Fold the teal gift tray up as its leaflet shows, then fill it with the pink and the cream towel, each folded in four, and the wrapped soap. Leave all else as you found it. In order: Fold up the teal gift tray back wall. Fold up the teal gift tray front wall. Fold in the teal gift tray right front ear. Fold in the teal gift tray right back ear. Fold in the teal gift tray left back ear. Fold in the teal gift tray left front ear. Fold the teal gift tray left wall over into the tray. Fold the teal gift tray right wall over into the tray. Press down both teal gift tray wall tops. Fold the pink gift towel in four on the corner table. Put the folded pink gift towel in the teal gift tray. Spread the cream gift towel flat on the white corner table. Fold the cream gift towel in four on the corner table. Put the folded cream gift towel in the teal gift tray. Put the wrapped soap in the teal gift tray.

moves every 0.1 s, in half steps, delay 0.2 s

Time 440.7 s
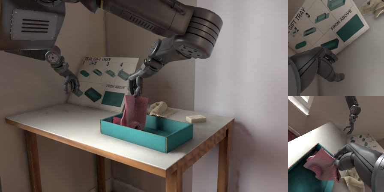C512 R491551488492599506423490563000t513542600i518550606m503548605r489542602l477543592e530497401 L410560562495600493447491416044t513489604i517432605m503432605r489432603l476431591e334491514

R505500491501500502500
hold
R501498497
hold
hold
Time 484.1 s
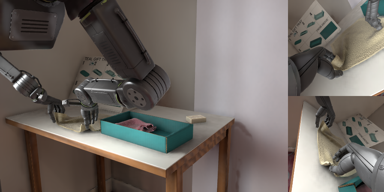C512 R442580494496599517479483596021t513522605i517555606m504555605r489555602l477557592e501529410 L406580517508599511444514418023t512479605i517446605m504441606r489446602l476444592e332494510

R500492496t500499500i500502500m500501500r500501500l500501500 L498494496t500503500i500496501m499499500r500496500l500496500
R500492496t500494500i500506500m500506500r500506500l500506500 L497494497t500507500i500493500m500494500r500493500l500493500
R501490497t500499500i500502500m500501500r500502500l500502500 L497492497t500502500i500498500m500499500r500498500l500498500
R502480499t500494500i500506500m500506500r500506500l500506500 L497488499t500504500i500496500m500496500r500496500l500496500
R503464501t500498500i500501500m500501500r500501500l500501500 L499482498i500498500m500498500r500498500l501498500
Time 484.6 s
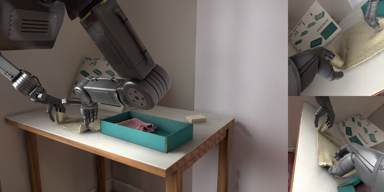C512 R442579493496599517478483596031t512518604i517561606m504561606r489561602l477563592e502529410 L406579517508599511444514418033t512483604i517438605m503438605r489437602l476436592e331494510

R507446506500504500500t500494500i500505500m500505500r500505500l500505500 L502468499t500504500i500497500m500496500r500497500l501497500
R509436509500508500500t500496500e513486520 L503454501t500502500m500498500
R511450515496520500500 L503450503t500503500i500497500m500498500r500497500l500498500
R513470518492532501500 L505454507m500498500l500498500
R516488521490542502500 L509468509499502503500
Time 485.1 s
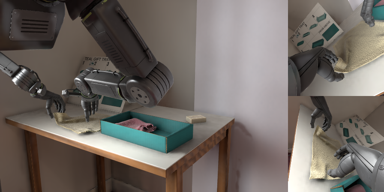C512 R443570495497599516481483597044t512511605i517568606m504568606r489568603l477570592e503527411 L406574517508599511444514418042t512488604i517434605m503433606r489433602l477431592e329492510

R517496523490548502500 L513482514495502504500
R519498522489550500500 L520490520493504505500
R521498523487550501500 L526496524492504506500e524490520
R524498524487550501500 L532496532490504507500
R516492532490546502500e441518526 L536498537490504507500
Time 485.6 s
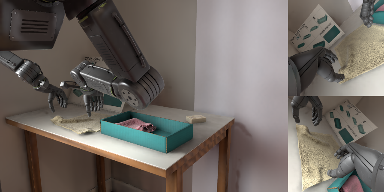C512 R447568499499600510510490599045t512510604i517568606m504568606r489569602l477571592e498530415 L408569520506599509443511419046t512490604i517432605m503431606r489431602l477429592e328488511

R504482540497538503500e346560483 L538498536492504506500
R518496525494536501500e292570450 L534498533493504505500
R527508508491534500500e313552454 L530498528493504505500
R533516496488530497500e378522477 L524496524
R524512500492522497500e432504500 L522498521497502503500
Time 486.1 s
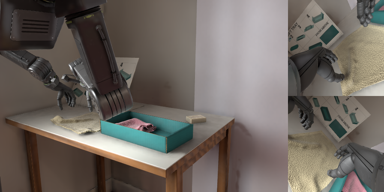C512 R449566506498600506535495593046t512510604i517568606m504568606r489569602l477571592e477538416 L414569526502600503441504420046t512490604i517432605m503431606r489431602l477429592e334487515

R515504504497514497500e461500506 L517498514
hold
hold
L501498497500500500500
R501498497500500500500 L501498497
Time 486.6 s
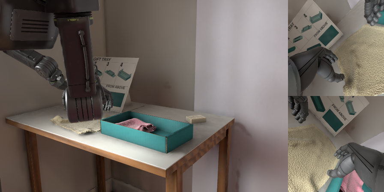C512 R453568506500600500549500587046t512510604i517568606m504568606r489569602l477571592e461540414 L418569530500600500439500420046t512490604i517432605m503431606r489431602l477429592e338486518

R501500497
hold
hold
R501502497e511500504 L500502500500502500500
R502508499e519498504 L503506503
R504516500e524498505 L506514508500506500500
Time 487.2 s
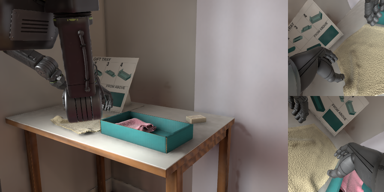C512 R453568506500600500549500587046t512510604i517568606m504568606r489569602l477571592e460540414 L418569530500600500439500420046t512490604i517432605m503431606r489431602l477429592e339486518

R504524500502502499500e521498502 L509520511500508500500
R506528499 L510524513500508500500
R504530500 L511526510500510500500
R504530500 L510528509500510500500
R504530500502502499500 L508528508500510500500
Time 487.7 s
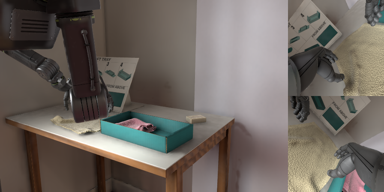C512 R454571507500600500550500587046t512510604i517568606m504568606r489569602l477571592e464540414 L419572532500600500436500423046t512490604i517432605m503431606r489431602l477429592e340487518

R503532501 L505528507500508500500
R502532499 L504530505
R502532499 L504530505502504499500
R501530497 L503530503
R501530497 L503530501
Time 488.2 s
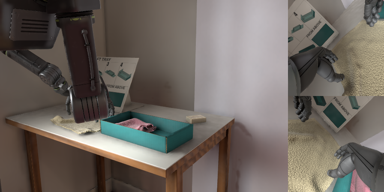C512 R455577507501600501551499586046t512510604i517568606m504568606r489569602l477571592e464540414 L421577534500600499432500427046t512490604i517432605m503431606r489431602l477429592e343490519

R501526497 L503526501
R500520500 L502520499
R500512500 L501512497
L501506497t501500500
R501504497m500501500
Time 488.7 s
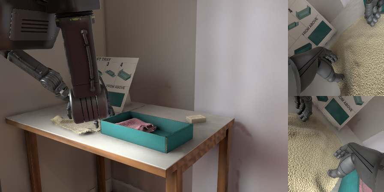C512 R455583507501600501551499586046t512510604i517568606m504568606r489569602l477571592e463540413 L421583535501600500431500427046t512490604i517432605m503431606r489431602l477429592e345494518

Rt501500500
Rt501504500i500499500m500499500r500496500l500496500 Lt501496500i500502500m500501500r500505500l500505500
Rt501512499i500495499m500497499r500494500l500493500 Lt501487499i500506500m500503500r500506500l500506500
Rt502520497i500491499m500495499 Lt502478497i500511499m500506499
Rt502521496i500489498m500494499r500496500 Lt502479496i500511498m500507499r500504500l500503500
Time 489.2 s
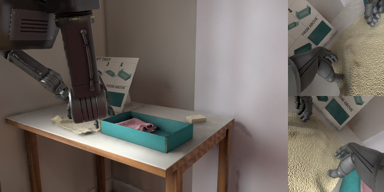C512 R455584507501600501551498586045t512511604i517568606m503568605r489567603l477568592e463540413 L421584535501600500431501427045t512489604i517432605m503432605r489434602l477432592e345494518

Ri500491499m500494500r500495500l500496500 Li500509498m500507499r500505500l500505500
Rt500503500m500495500r500494500l500494500 Lt500497500i500505500m500505500r500507500l500507500
Rt499498501i500498500r500495500 Lt500502502
Rt499495502i500500501r500499500l500498500 Lt499506502i500499501m500500501r500501500l500502500
Rt499490502i500504501m500502501r500503500l500503500 Lt499511502i500496501m500497501r500496500l500496500
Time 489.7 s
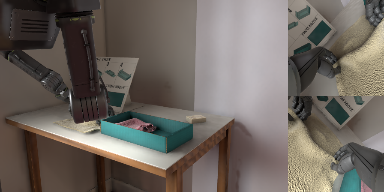C512 R455584508501600501551498586014t514532601i517557604m503560604r489559603l477561592e463540413 L422584535501600500431501427013t514468601i517444604m503441604r489441602l477439592e345494518

Rt499487502i500506501m500504501r500506500l500506500 Lt499514502i500493501m500496501r500494500l500494500
Rt499488502 Lt500512502m500496501r500495500l500494500
Rt500490502i501505501m500503501 Lt500510501i501494500m500496501l500497500
Rt500492501i501504500m500503501 Lt500509501i501495500
Rt500493500i501504500 Li501496500
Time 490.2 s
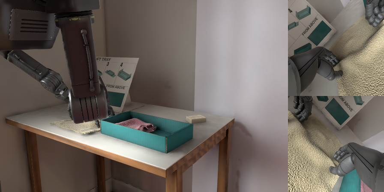C512 R455584507501600501551498586030t512519604i517561605m503562605r489563603l477564592e463540413 L421584535501600500431501427029t513480604i517439605m503438605r489438602l477436592e345494518

Rt500496500i500501500m500500501r500498500l500499500 Lt500502501i500500501m500500501r500501500l500502500
Rt501505500i500498500m500499500r500495500l500496500 Lt501491499i500503500m500501500r500505500l500505500
Rt501517497i499492499m500496499l500495500 Lt502479495i500510498m500505499
Rt503529492i499486497m500493498 Lt503469490i499515496m500508498l500504500
Rt503528490i499485497m500492498r500498500l500497500 Lt502480494i499511498r500503500l500503500
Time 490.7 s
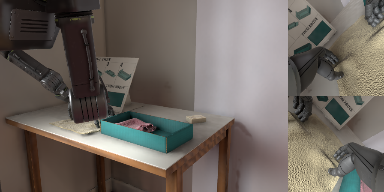C512 R455584507501600501551498586033t512517604i518562605m503562605r489560603l477562592e463540413 L421584535501600500431501427030t513481604i518439605m503438605r489440602l477439592e345494518

Rt501512496i500492498r500496500l500496500 Lt500497500i500503500r500504500l500504500
Rt500502500i500496499m500497500r500496500l500496500 Lt499503502m500502501r500504500l500504500
Rt499498501i500498499m500499500r500498500l500498500 Lt499505502i500501500m500501501r500501500l500502500
R501502497t499490503i500502501m500501501r500502500l500502500 Lt499511503i500497501m500498501r500497500l500497500
Rt499485503i500505501m500503501r500505500l500505500 Lt499515503i500494501m500497501r500495500l500495500
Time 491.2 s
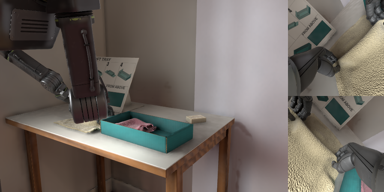C512 R455584508501600501551498586006t514536600i517554604m503556604r489555603l477556592e463540413 L421584535501600500431501427006t514464601i517447604m503444604r489446602l477444592e345494518

Rt499486503 Lt499513502m500496501l500495500
Rt499488502i501506501m500503501 Lt499511502i501494501m500496501r500497500
Rt499495501i501502501m500500501r500499500l500499500 Li501498501m500498501r500501500l500501500
Rt500505499i500499500r500495500l500495500 L499504498t500503501i500497501m500498501r500502500
Rt501515497i500494499m500497500 Lt501491499i500503500m500501500r500505500l500505500
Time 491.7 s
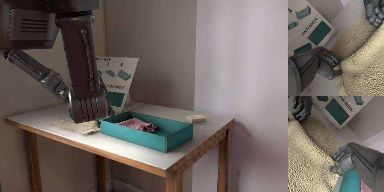C512 R455584507501600501551498586024t513522604i518558605m503558605r489559603l477561592e463540413 L421584535501600500431501427024t512478604i518442605m503442605r489441602l476439592e345494518

Rt502523493i499490497m500495498 Lt502482495i500507498m500504499
Rt503522492i499488497m500494498r500498500l500498500 Lt503475491i500512496m500506498
Rt502517492i500489497m500494498r500497500l500497500 Lt503473487i499515495m500508498r500502500l501503500
Rt501511496i500492498m500495499 Lt502485493i499510497r500502500
Ri500491497r500498500l500498500 Lt502485493i499512497m500505499r500502500l500503500
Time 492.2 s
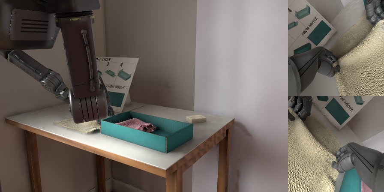C512 R455584508501600501551498586005t514536601i517553604m503555604r489553603l477555592e463540413 L421584535501600500431501427003t514463600i518448603m503446603r489446602l476444592e345494518

Ri500491498m500495499r500498500l500498500 Lm501506498r500503500
Rt501512495m500494499r500498500l500498500 Lt503483491i500514495m501507498l500502500
Rt502519490i499486495m501492497r500498499 Lt503482490i500515495m500508498r500503500l500502500
Rt503523488i499484494m501491497r500498499l500498500 Lt503479488i500517494m500509497l500502500
Rt504529481i499480491m501489495r500498500 Lt505472481i499521491m500511496l500502500
Rt505531478i500478490m500488495r500498500 Lt505470479i498522490m501511495r500501500l500502500
Rt505532476i498477489m500487495l500499500 Lt505469477i498523489m501512495r500501500
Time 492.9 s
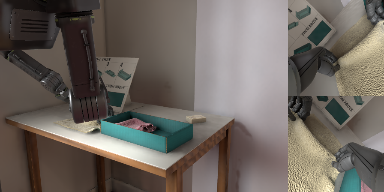C512 R455584508501600501551498586003t514537602i517552605m504553604r489550602l477551592e463540413 L422584535501600500431501427001t514462601i518448604m503449604r489451602l477449592e345494518

Rt505533476i498476489m500486495r500498500 Li498524489r500502500l500501500
Rt506533475l500499500 Lm501512495l500501500
Ri498475488m501486494r500498500l500498500 Lt505469476i498525488l500501500
Rm501485494 Lt505468476m501512494r500501500
hold
Rt505534474r500498500
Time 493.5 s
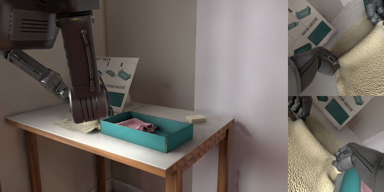C512 R455584508501600501551498586002t515538602i518552605m503552605r489547603l477548592e463540413 L422584535501600500431501427000t515461601i518448605m504450604r489454602l476452592e345494518

Ri498475488 Lm500513494l500501500
Rl500499500
Rt505535474i498474487m501485493 Li498526488
hold
Lr500501500
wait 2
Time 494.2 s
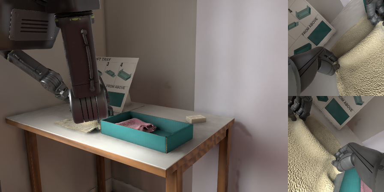C512 R455584508501600501551498586001t515538602i518551605m504552605r489546603l477547592e463540413 L422584535501600500431501427000t514460601i518448605m502452604r489455602l476453592e345494518

R501500497 L499500498
R499496498 L497496499
R499486498 L497486499
R500474500 L497476499t505468475i498527487l501501500
R501460502 L498462501e492472508
R502450504 L498454501m502512495
R501444506504498498500 L497448503502500499500
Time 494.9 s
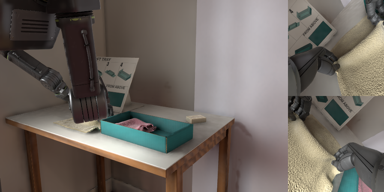C512 R455582508501600501551499586001t515538602i518551605m504552605r489546603l477547592e463540413 L421582535501600500431501427000t515460601i518447605m502452604r489455602l477453592e344493518

R501442508507498497500 L498446505505498498500t505468475r500501500
R502440514513496494500 L498442510508498494500i497528487l500501500
R503438516516496491500e514498511 L499440512513496490500m503510495
R505438522517494490500e515496513 L499438518514496487500t505467475
R507440525517494490500e515496515 L503438521515496485500m503511494r500501500
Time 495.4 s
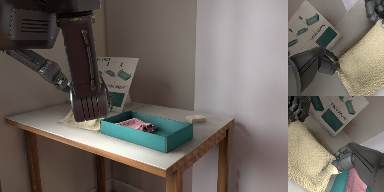C512 R455571510503600505550494587001t515538602i518552605m504552605r489545603l477547592e464540415 L421572537503600503432504427000t515459601i519447606m501454604r489456602l477454592e341487519

R510444528518494492500m500484493r501499499e514494516 L504444524515496485500i497529486l500501500
R511450530518494492500 L507448525517496484500
R514460531517494490500 L508458527516496486500
R516472532514496492500 L510466528514496487500
R521480537l500499500 L514476531511496491500
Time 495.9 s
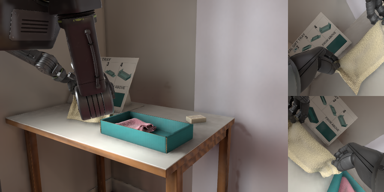C512 R456560515508598516546482587001t515538602i518552605m505552606r490545602l477547592e466539418 L421561541512599513435517426000t516459601i519447606m505453605r489457602l477455592e335484517

R522484540505498498500e524484535 L517482534507498495500
R526486543e537478545 L521486539
R529488546e536476547 L524488544
R530490548e527474547 L527488547
R530492548e527472547 L529490546
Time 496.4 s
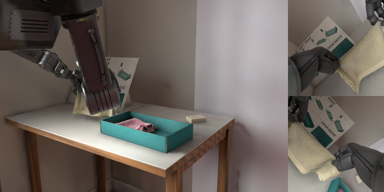C512 R460556523512597523543475587001t515538602i518552605m505552606r490545602l477546592e470537423 L424556548517597519437526426000t516459601i519447606m505453605r489457602l477456592e336484517

R528494544e533470545 L526492543
R525496537e528474538 L523496536
R521496528e518480527 L518496527
R514496518 L514496516
L508496508
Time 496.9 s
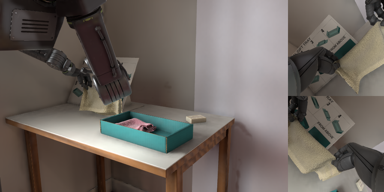C512 R466555534512597523543474587001t515538602i518552605m505552606r490545602l477546592e476531432 L430555558517597519437526426000t516459601i519447606m505453605r489457602l477456592e341484520

R503498503
hold
hold
hold
hold
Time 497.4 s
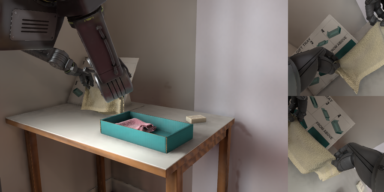C512 R468555536512597523543474587001t515538602i518552605m505552606r490545602l477546592e477530434 L431555560517597519437526426000t516459601i519447606m505453605r489457602l477456592e343483521

hold
hold
hold
hold
hold
